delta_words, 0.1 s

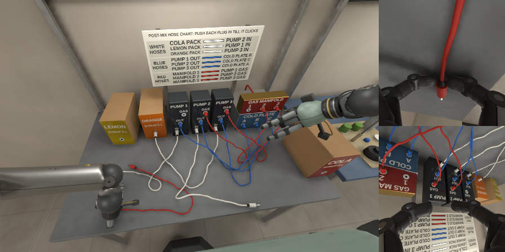R 330 409 404, -45 75 49, -74 0 -68, 25, tips 0 -22 129, 23 102 129, 0 21 131, -23 102 129. L -327 735 170, -33 94 7, 11 11 -99, 14, tips 0 16 127, 23 -102 129, 0 -16 131, -23 -101 130. Base. Camera 737, 0 74 67, 100 0 0

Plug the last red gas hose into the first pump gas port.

R right 0 open 1t500500500i500500500m500500500r500499501 L down 1 tipaway 0 open 1t500501502i500500500m500502500r500500500 B500500500
